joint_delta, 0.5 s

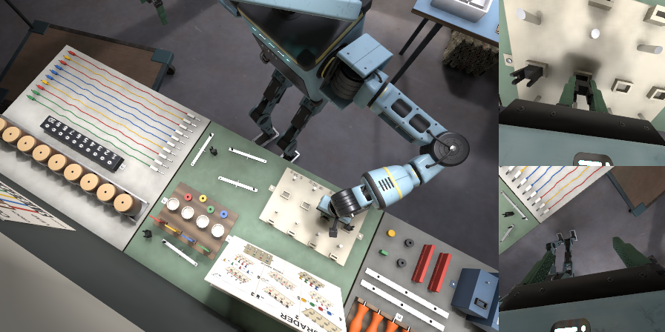R joints 145 67 -84 115 -62 115 -125, 362 -338 381, 0 0 -100, 0 -100 0, 110. L joints 120 101 -116 119 78 -73 39, 312 516 43, 2 2 -100, 32 -95 -1, 24. Torso joints 442. Base. Camera 627 446 1107, -20 -23 -95, -76 66 0

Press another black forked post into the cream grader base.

R499499500500500499500500 L487491488491493525504477 B500500500
